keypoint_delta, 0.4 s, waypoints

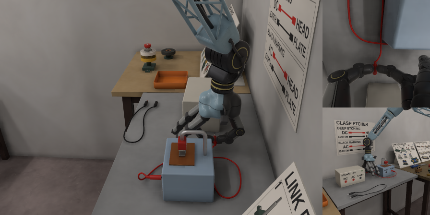R 131 518 763, -7 99 8, -99 -8 9, 4, tips 0 -18 158, 30 116 164, 0 10 160, -30 115 164. Camera 547, -2 46 89, 100 5 0

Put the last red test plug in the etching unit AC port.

R501482499495499500504499499t500506497i500497503m500491496r500496503
